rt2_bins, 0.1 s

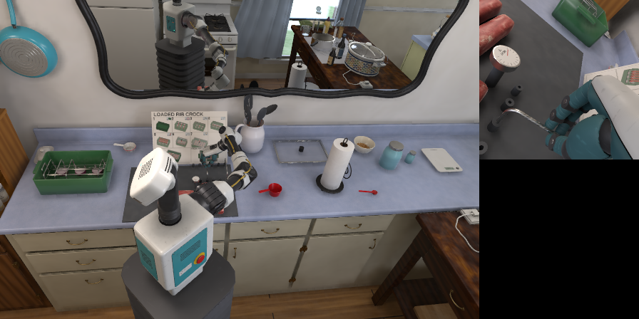R 418 -559 77, 11 14 -98, 63 75 18, 1, tips 15 38 125, 24 54 126, 6 54 126, -10 40 61, -21 40 55. Base. Camera -547 352 1312, 47 -58 -66, -73 -68 7

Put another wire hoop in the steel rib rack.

0 128 128 134 128 128 128 255 128 128 128 128 128 128 128 128 128 128 129 127 127 129 127 128 128 128
